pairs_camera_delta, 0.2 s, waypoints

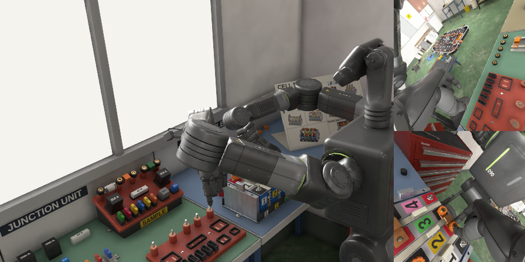R 245 140 1413, 8 91 41, 92 9 -39, 1, tips 15 36 124, 16 58 126, 6 44 74, -10 40 66, -21 39 59. L 33 189 1198, 8 91 41, -17 -40 90, 20, tips 15 -22 124, 15 -71 126, 7 -43 74, -10 -40 66, -22 -39 59. Base. Camera 1724, -8 -91 -41

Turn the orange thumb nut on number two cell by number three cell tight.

R: position x=+1 y=+8 z=+4 rotation rx=+0.5 ry=+1.7 rz=+1.1 grip=-1 thumb thumb_x=+0 thumb_y=-1 thumb_z=+0 index index_x=+0 index_y=+0 index_z=+0 middle middle_x=+0 middle_y=+0 middle_z=+0 ring ring_x=+0 ring_y=+0 ring_z=+0 little little_x=+0 little_y=+0 little_z=+0 | L: position x=+0 y=+0 z=+0 rotation rx=+0.0 ry=+0.0 rz=+0.0 grip=+1 thumb thumb_x=+0 thumb_y=+0 thumb_z=+0 index index_x=+0 index_y=+0 index_z=+0 middle middle_x=+0 middle_y=+0 middle_z=+0 ring ring_x=+0 ring_y=+0 ring_z=+0 little little_x=+1 little_y=+0 little_z=-1 | base forward=+0 left=+0 turn_left=+0.0
